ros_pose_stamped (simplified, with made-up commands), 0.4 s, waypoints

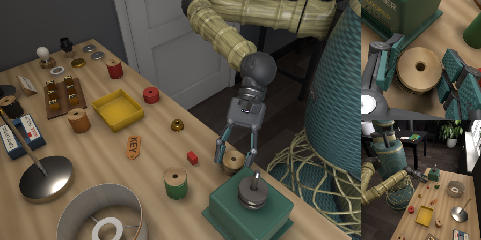R 445 264 36, 23 75 -61, 95 -30 -1, 55. Camera 495 660 547, 12 -71 -69, -99 -12 -6
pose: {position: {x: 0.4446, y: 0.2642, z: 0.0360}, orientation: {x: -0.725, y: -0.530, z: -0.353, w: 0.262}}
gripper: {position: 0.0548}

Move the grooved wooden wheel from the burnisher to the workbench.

pose: {position: {x: 0.4445, y: 0.2642, z: 0.0329}, orientation: {x: -0.725, y: -0.530, z: -0.355, w: 0.261}}
gripper: {position: 0.0450}
